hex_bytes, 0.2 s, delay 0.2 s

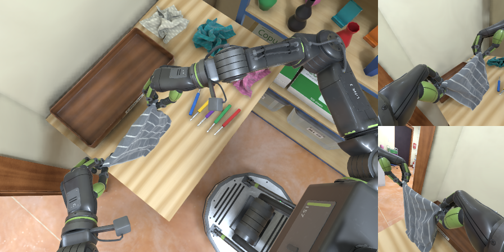R -80 631 221, -40 87 -28, -91 -35 23, 0, tips 16 43 122, 21 56 125, 4 54 124, -12 51 122, -28 53 109. L -202 633 57, 15 88 46, 49 33 -80, 0, tips 16 -44 122, 21 -57 125, 4 -54 124, -12 -52 122, -27 -54 109. Base. Camera 933, 1 97 25, 100 -1 0

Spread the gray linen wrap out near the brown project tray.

76A8C68A9800800800FFF80080080080080080080080080080080080080080080074274B88A800800800FFF800800800800800800800800800800800800800800800800800800
